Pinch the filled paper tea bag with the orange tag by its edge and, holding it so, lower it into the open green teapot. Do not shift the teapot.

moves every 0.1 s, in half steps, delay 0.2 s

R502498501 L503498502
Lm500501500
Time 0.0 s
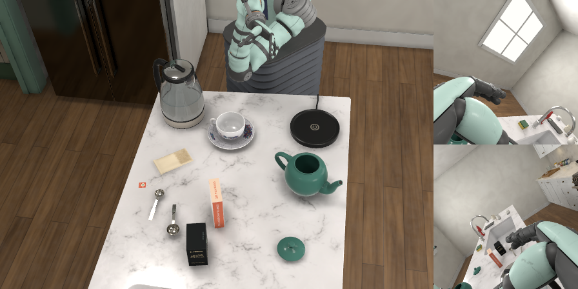C549 R438781682578517440439504421080t513490603i518589604m503590605e420829775 L514776579455513412411493545081t513510603i518411604m503411605e503842634

Li498500500m500516499
Li496500500m500537488
Li496500500m501547468
Li497500500m502536463
L502496501m501517472
R503496502
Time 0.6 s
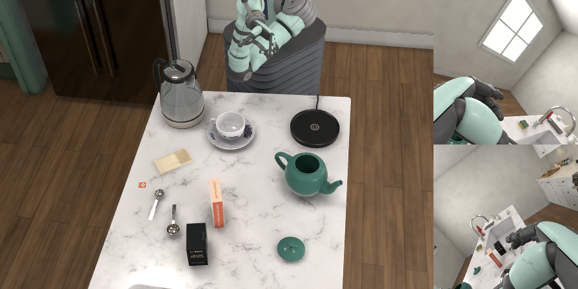C549 R438781682578517440439504421080t513490603i518589604m503590605e420829775 L514776580455513412411493545063t513510603i514411604m504459578e503842634

Lm500502494
Lm500500496
L501500498502498504500
L497504493506496506500e506502494
L489510488510492511500e506500490
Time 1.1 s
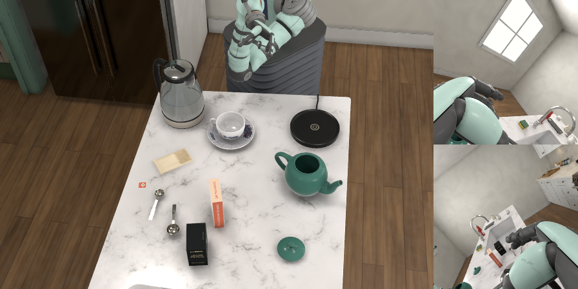C549 R438781682578517440439504421080t513490603i518589604m503590605e420829775 L514776579455513412411493545061t513511603i513411604m505463563e503842634

L481518481517488518500e498492496
R503498499 L472526473524484526500e490484501
L465530469528480531500e483476508
L462534470531478533500e477468514
L461534471533478534500
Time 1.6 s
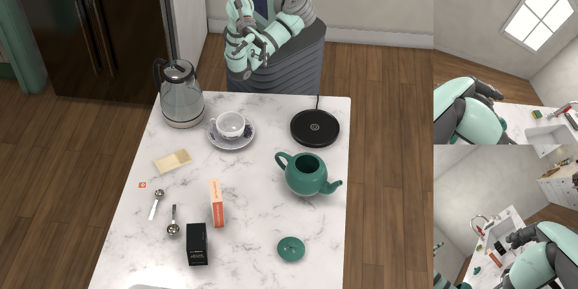C549 R438781681578517440439504421080t513490603i518589604m503590605e420829775 L507783573464521409410467528061t513511603i513411604m505463563e502838634

L460536470532478536500
L460538470530478535500
L460538473533478534500
L459538475533478534500
L458538476532478536500
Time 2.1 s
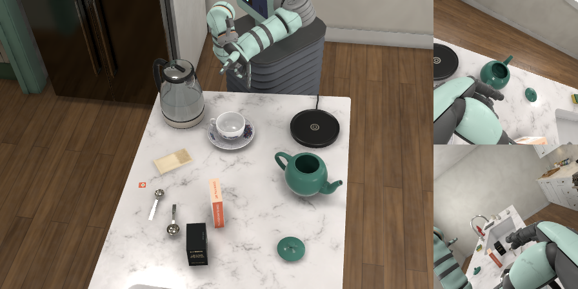C549 R438781682578517440439504421080t513490603i518589604m503590605e420829775 L495795564474539412424435493061t513511603i513411604m505463563e496826637

L459538479532478536500e496448495
L458540481532478536500e497444493
L456540484532478536500e505450489
L456540487533478534500e513456482
L458540488532478536500e519462474
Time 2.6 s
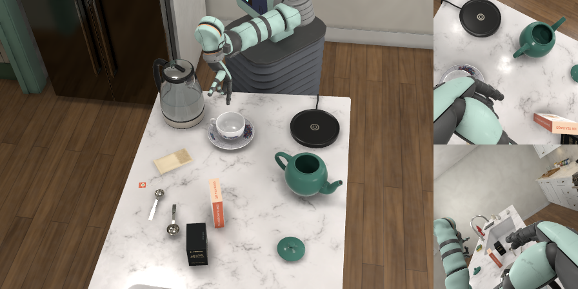C549 R438781682578517440439504421080t513490603i518589604m503590605e420829775 L484806559477556420451423460061t513511603i513411604m505463563e494814636

L459540491532478536500e524472468
L458542493532478536500e528480466
L458542495531478538500e526486466
L459540498531476538500e526494469
L458540502532476536500
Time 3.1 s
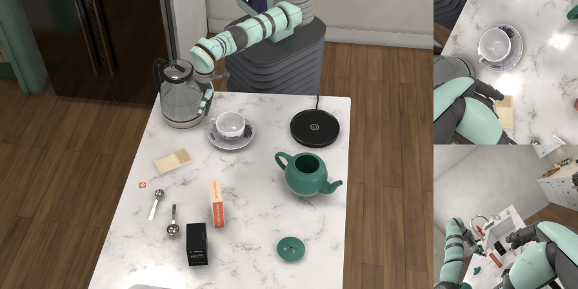C549 R438781681578517440439504421080t513490603i518589604m503590605e420829775 L470819556473571435489430429061t513511603i513411604m505463563e499804629

L457542504532478536500
L459542505531478538500
L460542508531476538500
L460542511531476538500
L461542514529476537500
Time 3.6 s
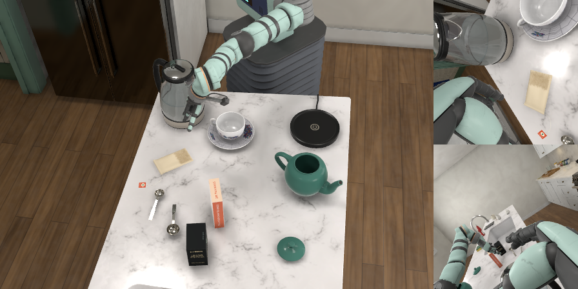C549 R438781681578517440439504421080t513490603i518589604m503590605e419829775 L457832558461578451526458413061t513511603i513411604m505463563e505805623

L465538514527478533500
L472530515524482526500
L480522513518488520500
L488514509510492514500
L496506507505496508500
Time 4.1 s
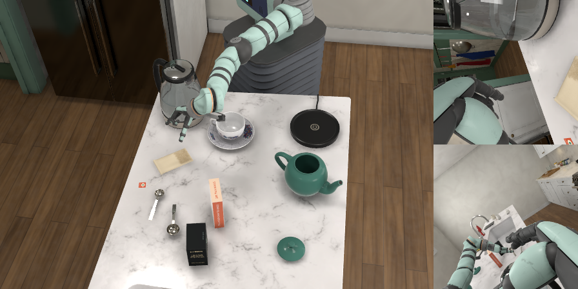C549 R438781681578517440439504421080t513490603i518589604m503590605e419829775 L445843562447576462551493414061t513511603i513411604m505463563e503813624

L501500506502498504500
hold
L503496502
hold
R502502501 L503502502
R500516500e493502515 L503516502e498518496
R500532500e488510523 L501534503e489538498
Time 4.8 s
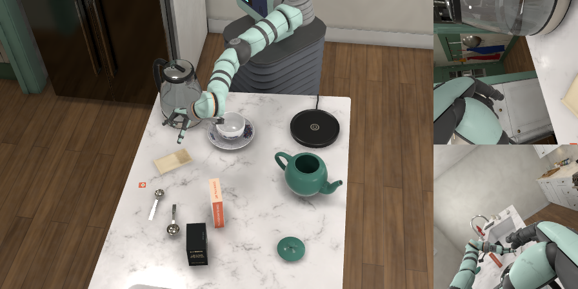C549 R438781681578517440439504421080t513490603i518589604m503590605e420829775 L444844562444575463554499416061t513511603i513411604m505463563e502815625

R497544501501500498500e487524520 L499546502e484550499
R497548501e489530517 L499548502e484552499
R502540501e489530510 L502540501501500498500e484546499
R503534502e488532504 L505536503e481546500
R503536502e488534504 L505538503e481552500
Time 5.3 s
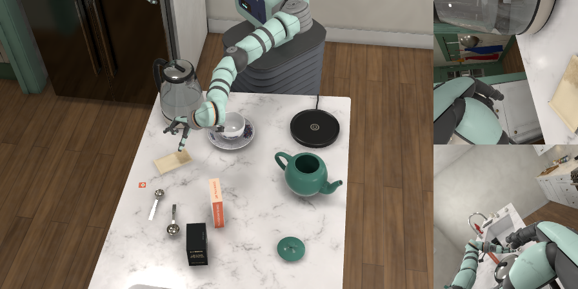C549 R437792681578517440439505421080t513490603i518589604m503590605e417834780 L443855562444575464554499416061t513511603i513411604m505463563e499826626

R503536502e488534504 L503534502e481552500
R503536502e487536502 L503534502e481552500
R503534502e487534502 L503534502e481552500
R505528503e487528502 L502526504499500502500e481550500
R509516505499500502500e486520500 L504512505e481542500
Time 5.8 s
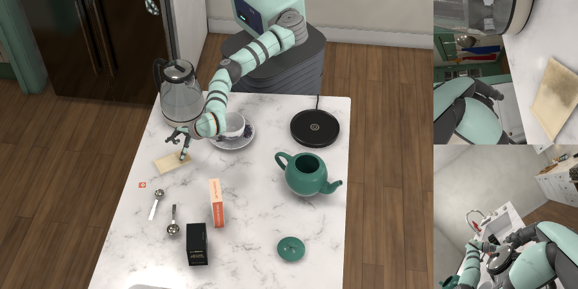C549 R437803681578517440439505421080t513490603i518589604m503590605e414843782 L444867562445575464554499416061t513511603i513411604m505463563e493840627

R509500505e493504500 L507496504
hold
hold
hold
hold
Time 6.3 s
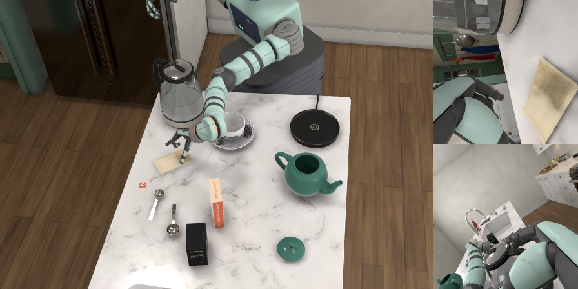C549 R438807681578517440439504421080t513490603i518589604m503590605e412846783 L444870562445575463554499416061t513511603i513411604m505463563e489848628

L494504501
L487508499
L478512498
L467518496499502502500
L455524496
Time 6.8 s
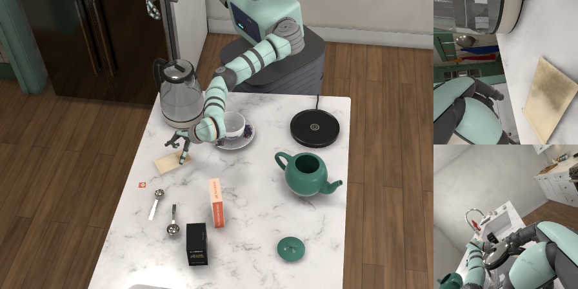C549 R438807681578517440439504421080t513490603i518589604m503590605e412846783 L442872562445575463554499416061t513511603i513411604m505463563e490847627

L453530497
L463534498
L479536499
L493528500
L502516501
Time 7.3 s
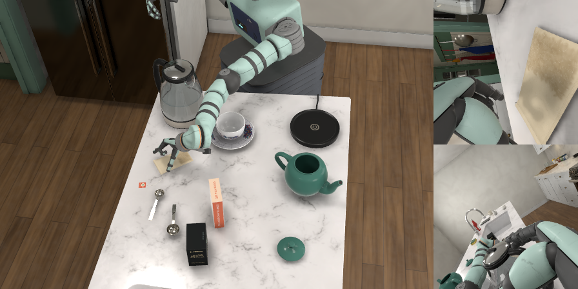C549 R438807682578517440439504421080t513490603i518589604m503590605e412846783 L431879561444575464553499415061t513511603i513411604m505463563e493846622

L505508503
hold
hold
hold
hold
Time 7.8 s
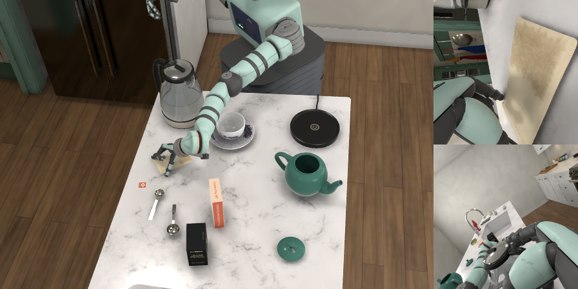C549 R438807682578517440439504421080t513490603i518589604m503590605e412846783 L429884560444574464553499415061t513511603i513411604m505463563e494848621

hold
L506496506
L507494507
hold
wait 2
L503498502
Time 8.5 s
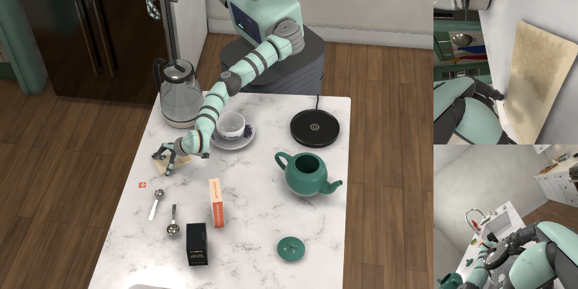C549 R438807682578517440439504421080t513490603i518589604m503590605e412846783 L430884561444574464553499415061t513511603i513411604m505463563e493848622

L503500502
L505502503
L504502505
L502502504
L503502502
L503502502
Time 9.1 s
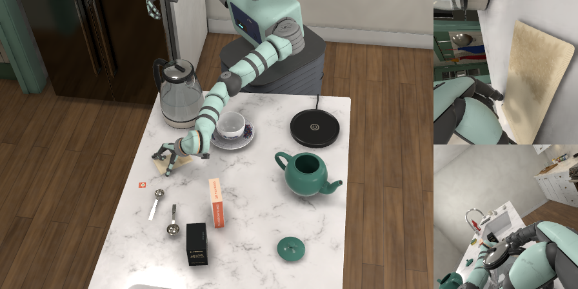C549 R438807682578517440439504421080t513490603i518589604m503590605e412846783 L430885561444574464553499415061t512511603i512411604m505463563e493849622

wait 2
Lt502500500i502500500
hold
Li503500500
hold
Lt502499501
Li503501501
Lt503499501i504501501
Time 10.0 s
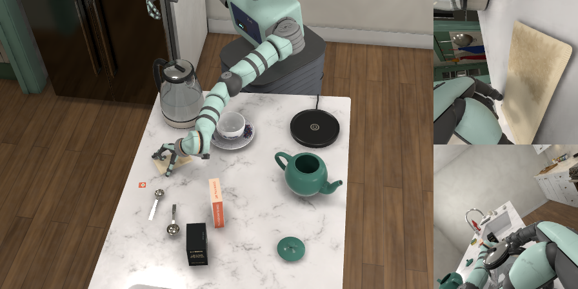C549 R438807682578517440439504421080t513490603i518589604m503590605e412846783 L430885561444574464553499415062t512511603i512410603m505463563e494849622

hold
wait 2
Lt501494502i501511503
Lt500490501i500511502
L503500502t500491501
Lt501495501
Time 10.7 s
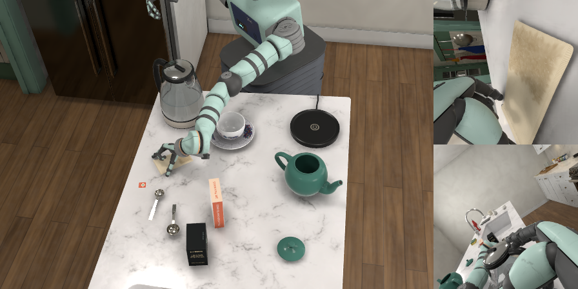C549 R438807682578517440439504421080t513490603i518589604m503590605e412846783 L430885561443574464553500416061t512511603i512411604m505463563e494849622

L502500501t502494500i502507500
Li502507501
L504500500i502507501
L504500500t501494500i501508501
Lt501493501
L503498502
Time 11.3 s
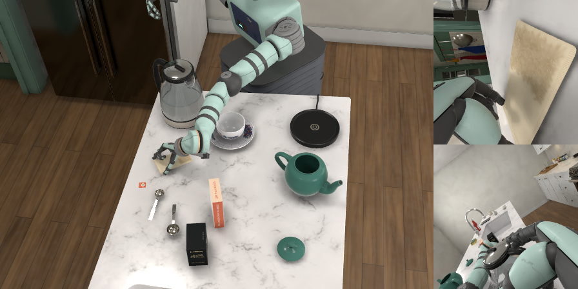C549 R438807682578517440439504421080t513490603i518589604m503590605e412846783 L430885561444574464553499415046t511501604i511421605m505463563e493848622

Lt502494500i502506500
L503500502i502505500
Li501505500
Lt501496500i501506500
L504500500t501496500i501506500
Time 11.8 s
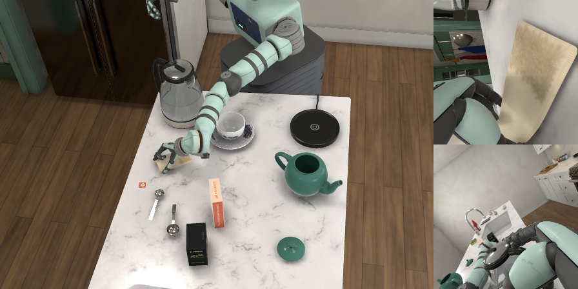C549 R438807682578517440439504421080t513490603i518589604m503590605e412846783 L430884561444574464553499415036t511494604i512427605m505463563e493848622

Lt501495500i501506500
Lt501495500i501506500
Lt501495501
Li501506501
Lt501496500
L503500502i501505501
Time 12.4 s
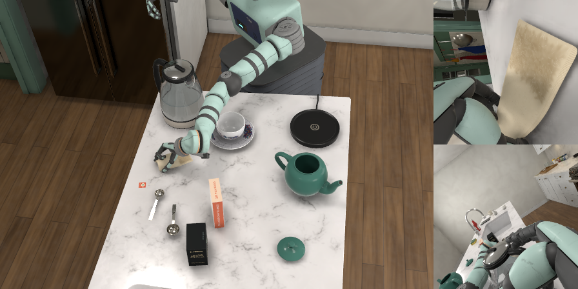C549 R438807682578517440439504421080t513490603i518589604m503590605e412846783 L430884561444574464553499415029t511489604i512432605m505463563e493848622

Lt501496500i501506500
Lt501496500
Lt501496500i501507499
L504500500t501496500
Lt501495500i501506500
Li501505500
Lt501495500i501505500
Lt501495500i501506500
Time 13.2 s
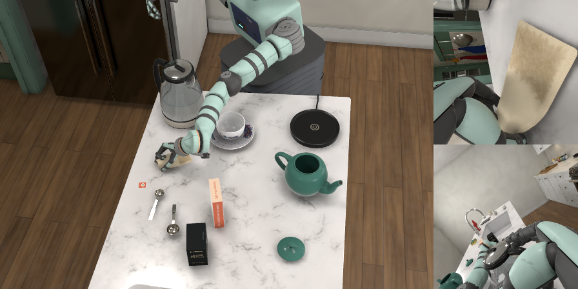C549 R438807682578517440439504421080t513490603i518589604m503590605e412846783 L430884561444574464553499415020t512482605i512437605m505463562e493848622

Lt501495500i501506500
Lt501495500i501507500
Lt501495500i501508500
Lt501495500
Lt501495499i501509499
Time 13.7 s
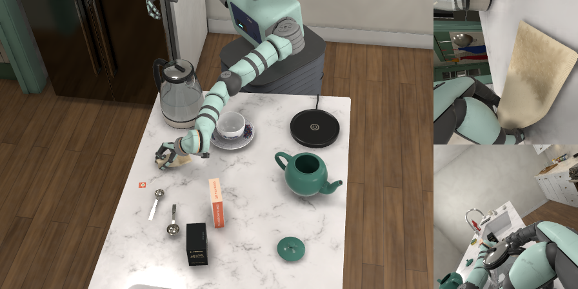C549 R438807682578517440439504421080t513490603i518589604m503590605e412846783 L430884561444574464553499415013t512476605i512439606m505463562e493848622

Lt500494500i501510499
Li501510499
Lt500496500
Lt500495500i501509499
Lt500494500i501509499
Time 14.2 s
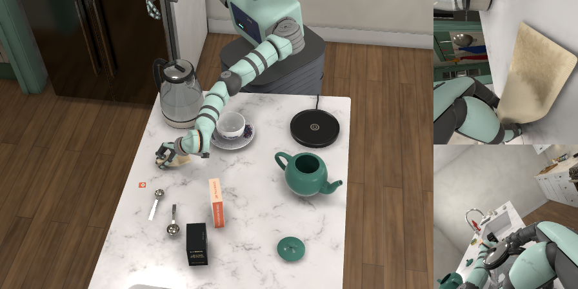C549 R438807682578517440439504421080t513490603i518589604m503590605e412846783 L430884561443574464553499415003t512470605i512446606m505463563e493848622

Li501510499
Lt500494499i501510498
Lt500495499i502511497
Lt500495499i502511497
Lt501493498i502512497m500500499
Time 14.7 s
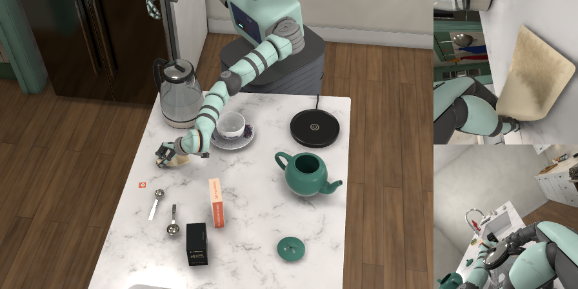C549 R438807682578517440439504421080t513490603i518589604m503590605e412846783 L429884561443574464553499415000t513464605i513451607m505463563e493848622

Lt501487495i503518494m501500497
Lt502480492i505524490
Lt502479492m500500497
L504502500m500500497
hold
Lm500500497
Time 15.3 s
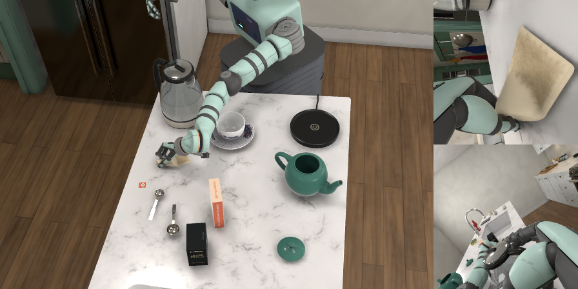C549 R438807682578517440439504421080t513490603i518589604m503590605e412846783 L430884561444574464553499415000t513464605i513452607m505463560e493848622

hold
Lm500500497
hold
L504500500m500500498
L506494501m500499498
L510480504
L513464506t502483494i504522492
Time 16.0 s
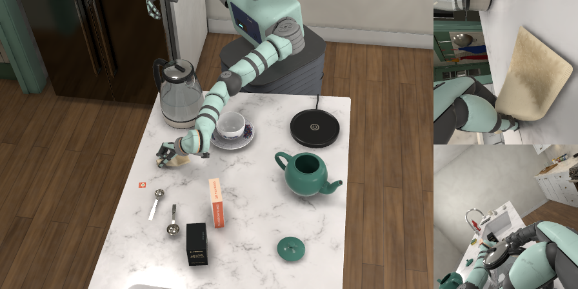C549 R438807682578517440439504421080t513490603i518589604m503590605e412846783 L430884561444574464553499415000t513463605i513452607m505463554e493848622

R505496503 L516452508t501488496i503517494m500500499
L520440510t501489496i503515495
L524428508
L527420505t501487495i503516494
L529420506t500485495i502518494
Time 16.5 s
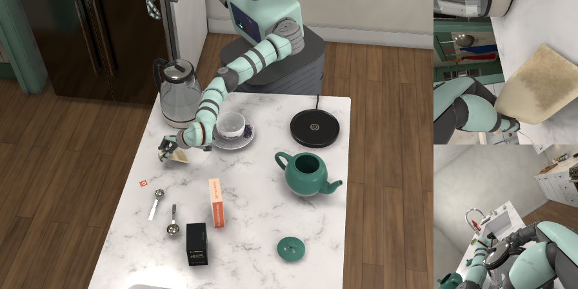C549 R438807682578517440439504421080t513490603i518589604m503590605e412846783 L433872562444574463554499416000t513464606i514453607m505462553e490843625

L529426506t500483494i501519492
L526438504t500481493i501521491
L520450503t502480493i504522491
L515464502t501485495i503518494
L512474503t501489496i502514495
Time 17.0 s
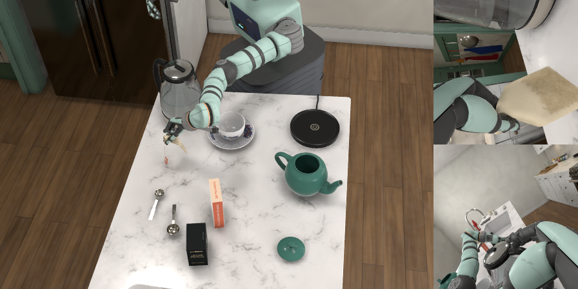C549 R438807682578517440439504421080t513490603i518589604m503590605e412846783 L439854563444574463554499416000t512464605i513453607m505462552e490837625

L510484504m500500501
hold
hold
hold
hold
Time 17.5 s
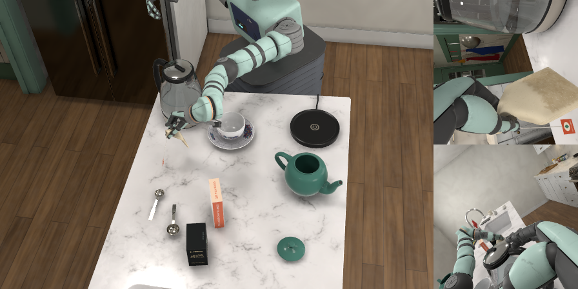C549 R438807682578517440439504421080t513490603i518589604m503590605e412846783 L441848563444574463553499415000t512464605i513453606m505462553e491835625

hold
hold
hold
hold
hold
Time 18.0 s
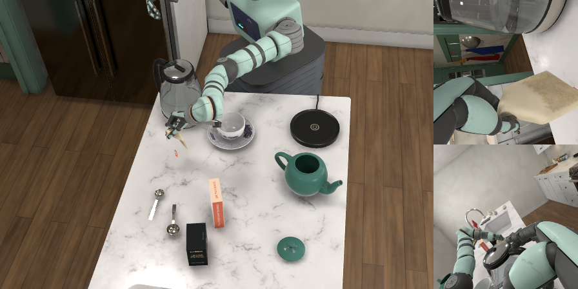C549 R438807682578517440439504421080t513490603i518589604m503590605e412846783 L441848563444574464553499415000t512464605i513453606m505462553e491835625

hold
hold
hold
hold
hold
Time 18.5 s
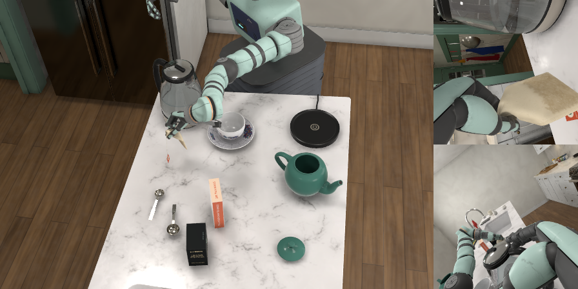C549 R438807682578517440439504421080t513490603i518589604m503590605e412846783 L441848563444574464553499415000t512464605i513453606m505462553e491835625

hold
hold
hold
hold
hold
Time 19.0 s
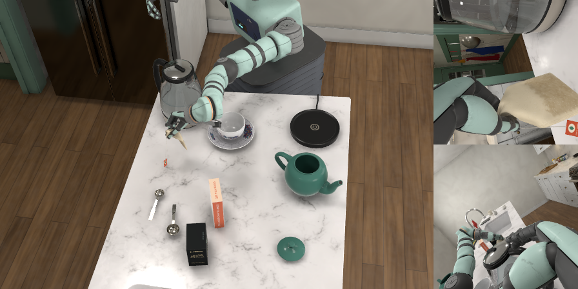C549 R438807682578517440439504421080t513490603i518589604m503590605e412846783 L441848563444574464553499415000t512464605i513453606m505462553e491835625

hold
hold
hold
hold
hold
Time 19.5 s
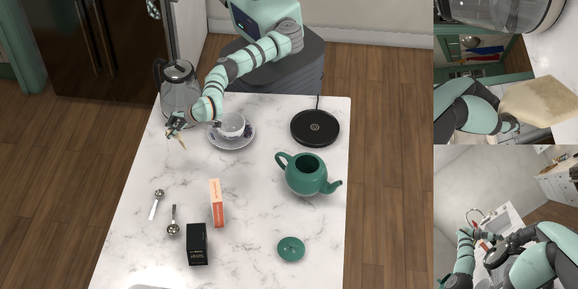C549 R438807682578517440439504421080t513490603i518589604m503590605e412846783 L441848563444574464553499415000t512464605i513453606m505462553e491835625

hold
hold
hold
hold
hold
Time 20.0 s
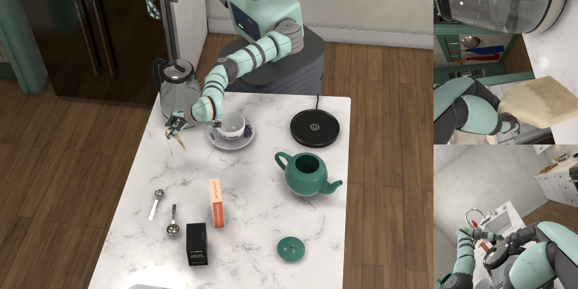C549 R438807682578517440439504421080t513490603i518589604m503590605e412846783 L441848563444574464553499415000t512464605i513453606m505462553e491835625

hold
hold
hold
hold
hold
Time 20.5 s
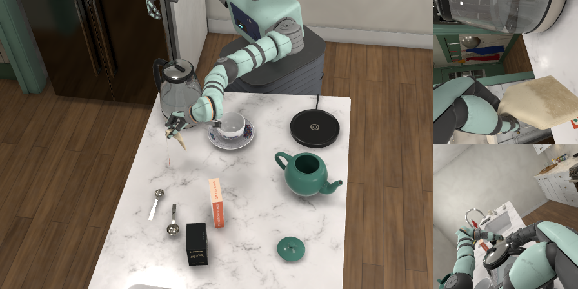C549 R438807682578517440439504421080t513490603i518589604m503590605e412846783 L441848563444574464553499415000t512464605i513453606m505462553e491835625

hold
hold
hold
hold
hold
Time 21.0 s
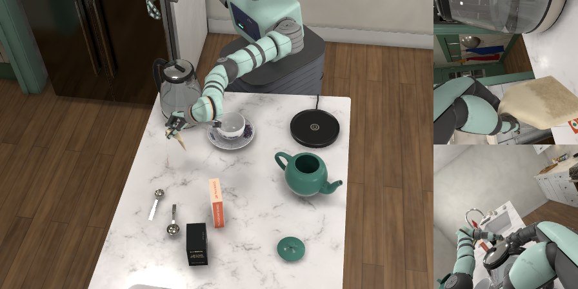C549 R438807682578517440439504421080t513490603i518589604m503590605e412846783 L441848563444574464553499415000t512464605i513453606m505462553e491835625

hold
hold
hold
hold
hold
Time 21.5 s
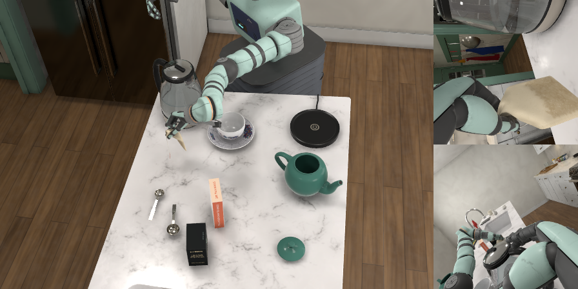C549 R438807682578517440439504421080t513490603i518589604m503590605e412846783 L441848563444574464553499415000t512464605i513453606m505462553e491835625

hold
hold
hold
hold
hold
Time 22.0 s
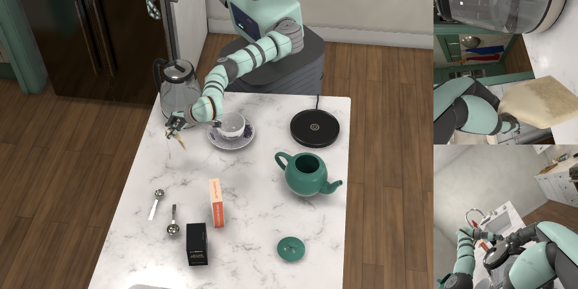C549 R438807682578517440439504421080t513490603i518589604m503590605e412846783 L441848563444574464553499415000t512464605i513453606m505462553e491835625

hold
hold
hold
hold
hold
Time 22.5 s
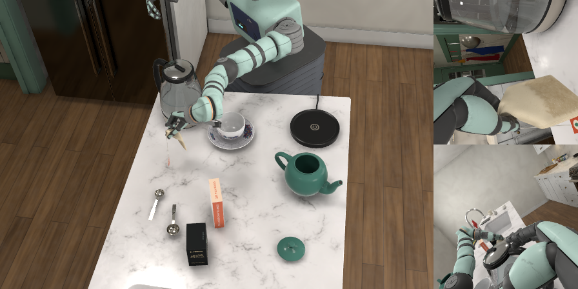C549 R438807682578517440439504421080t513490603i518589604m503590605e412846783 L441848563444574464553499415000t512464605i513453606m505462553e491835625

hold
hold
hold
hold
hold
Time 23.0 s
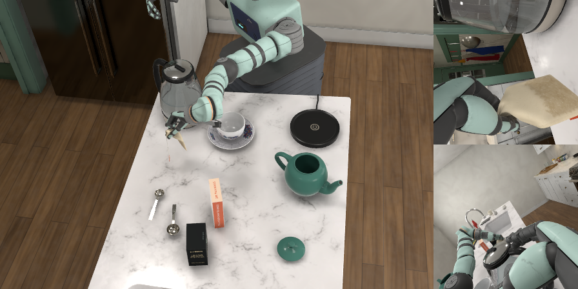C549 R438807682578517440439504421080t513490603i518589604m503590605e412846783 L441848563444574464553499415000t512464605i513453606m505462553e491835625

hold
hold
hold
hold
hold
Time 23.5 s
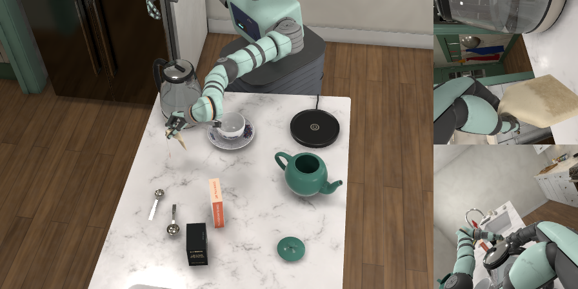C549 R438807682578517440439504421080t513490603i518589604m503590605e412846783 L441848563444574464553499415000t512464605i513453606m505462553e491835625

hold
hold
hold
hold
hold
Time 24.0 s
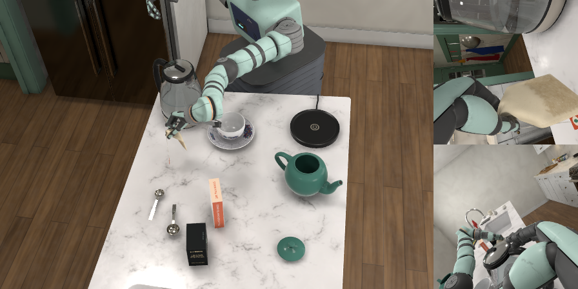C549 R438807682578517440439504421080t513490603i518589604m503590605e412846783 L441848563444574464553499415000t512464605i513453606m505462553e491835625

hold
hold
hold
hold
hold
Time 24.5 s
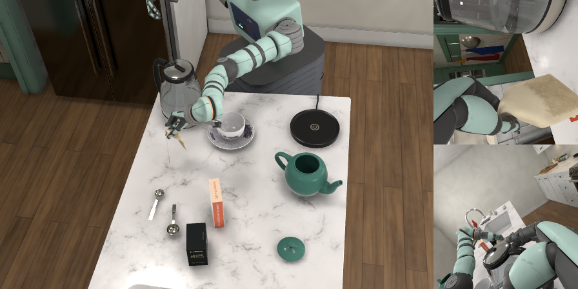C549 R438807682578517440439504421080t513490603i518589604m503590605e412846783 L441848563444574464553499415000t512464605i513453606m505462553e491835625

hold
hold
hold
hold
hold
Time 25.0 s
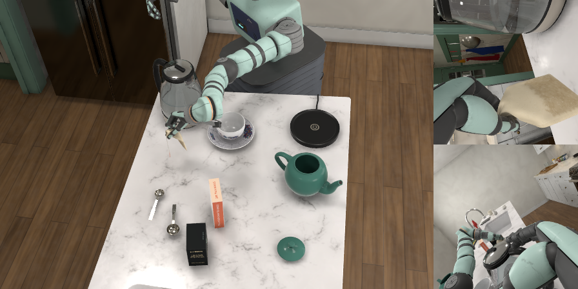C549 R438807682578517440439504421080t513490603i518589604m503590605e412846783 L441848563444574464553499415000t512464605i513453606m505462553e491835625

hold
hold
hold
hold
hold
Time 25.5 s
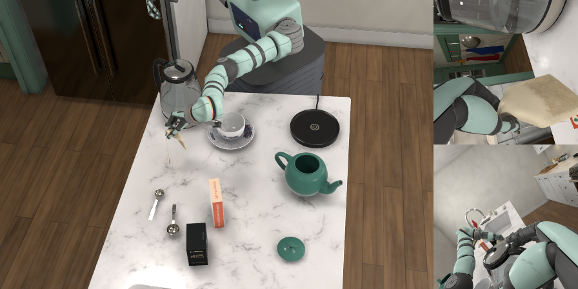C549 R438807682578517440439504421080t513490603i518589604m503590605e412846783 L441848563444574464553499415000t512464605i513453606m505462553e491835625

hold
hold
hold
hold
hold
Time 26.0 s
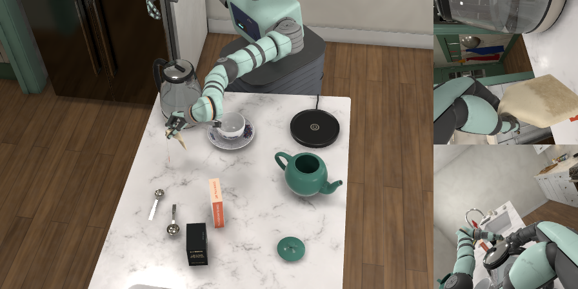C549 R438807682578517440439504421080t513490603i518589604m503590605e412846783 L441848563444574464553499415000t512464605i513453606m505462553e491835625

hold
hold
hold
hold
hold
